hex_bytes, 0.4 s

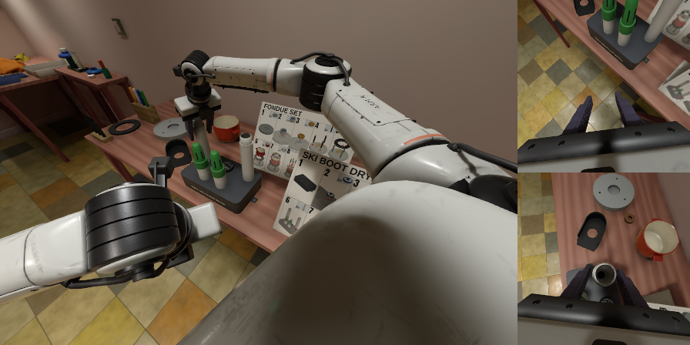R -219 356 565, -27 91 32, 76 -1 65, 61. L -147 374 176, -16 91 39, 93 0 37, 54. Base. Head -42 45. Camera 546, 0 71 71, 100 0 0

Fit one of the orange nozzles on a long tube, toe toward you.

8EB800560800800800856800800800800800800944800800800800800
